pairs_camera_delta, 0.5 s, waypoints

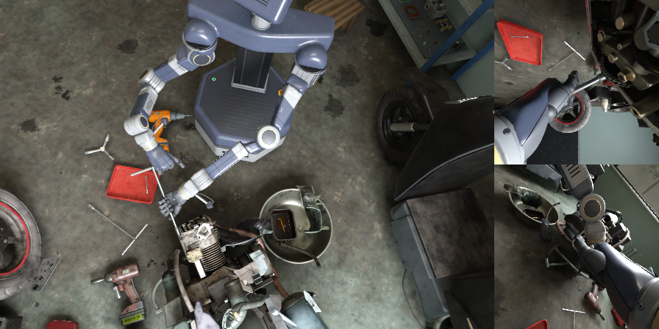R -324 21 1334, -3 53 85, 71 61 -35, 0, tips 55 100 78, 23 47 57, 6 43 49, -10 36 48, -30 47 53. L -348 214 1267, -65 64 -40, 44 -11 -89, 0, tips 54 -100 78, 23 -47 56, 5 -45 53, -12 -42 47, -29 -42 44. Base. Camera 1641, 11 -37 -92

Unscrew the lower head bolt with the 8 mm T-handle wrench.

R: position x=-1 y=+2 z=-2 rotation rx=-1.2 ry=-3.0 rz=-0.3 thumb thumb_x=+9 thumb_y=-4 thumb_z=+2 index index_x=+0 index_y=+2 index_z=-2 middle middle_x=-1 middle_y=+5 middle_z=+3 ring ring_x=-2 ring_y=+8 ring_z=-2 little little_x=+0 little_y=-1 little_z=-3 | L: position x=+1 y=+0 z=-2 rotation rx=+1.6 ry=+0.1 rz=-0.1 thumb thumb_x=+0 thumb_y=+0 thumb_z=+0 index index_x=+0 index_y=-2 index_z=-1 middle middle_x=+0 middle_y=-3 middle_z=-1 ring ring_x=+0 ring_y=-3 ring_z=-1 little little_x=+0 little_y=-2 little_z=-1 | base forward=+1 left=+0 turn_left=+0.0
